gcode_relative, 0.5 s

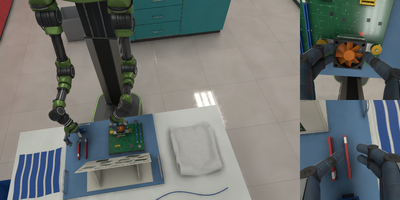R 646 -78 884, 51 1 -86, 19 -98 10, 24, tips 0 -20 145, 12 20 146, -12 20 147. L 501 197 859, 8 4 -100, 21 -98 -2, 49, tips 0 32 144, 12 -35 146, -12 -35 146. Base. Camera 1184 506 2247, -55 -7 -83, -9 100 -3

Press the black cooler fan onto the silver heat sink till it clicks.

T1 G91 G1 X0.0 Y0.0 Z0.0 A0.0 B0.0 C0.0 S23.5
T2 G91 G1 X1.0 Y-0.9 Z-2.4 A0.0 B0.1 C-0.5 S34.8
